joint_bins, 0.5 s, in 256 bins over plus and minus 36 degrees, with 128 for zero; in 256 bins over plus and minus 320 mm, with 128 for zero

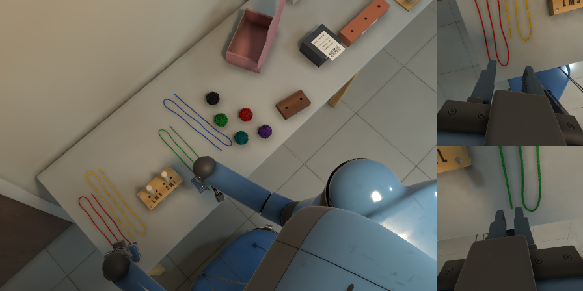R joints -15 1 86 0 -86 16, 425 -123 866, 0 0 -100, -1 -100 0, 16. L joints 6 -10 113 8 -90 -29, 425 221 968, 25 -11 -96, -41 -91 0, 42. Torso joints 845. Base. Camera 156 73 2366, 22 -21 -95, -69 -72 0

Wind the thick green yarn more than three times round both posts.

128 130 116 128 138 129 45 128 128 128 128 128 128 115 128 128 128 128
